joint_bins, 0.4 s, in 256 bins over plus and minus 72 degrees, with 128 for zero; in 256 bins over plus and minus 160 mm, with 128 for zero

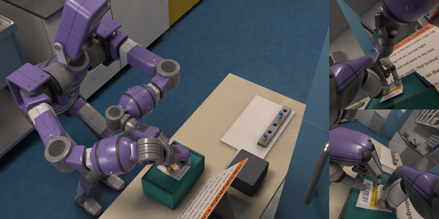R joints 124 30 -73 64 105 -74 -40, 647 -90 107, 1 2 -100, 31 95 2, 14, tips 15 26 124, 15 67 125, 6 44 74, -10 41 66. L joints 118 6 -90 107 1 -105 95, 593 -91 131, 71 1 -71, -70 -12 -70, 6, tips 15 -32 124, 15 -62 125, 7 -44 73, -10 -40 65. Torso joints 267. Base. Camera 1150 -732 1275, -44 52 -73, 80 59 -6

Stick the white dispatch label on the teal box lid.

128 128 128 128 128 128 128 42 128 128 128 128 128 128 128 128 128 128 128 128 129 127 126 135 129 120 130 19 128 129 128 128 128 128 128 128 128 128 128 128 127 128 128 128
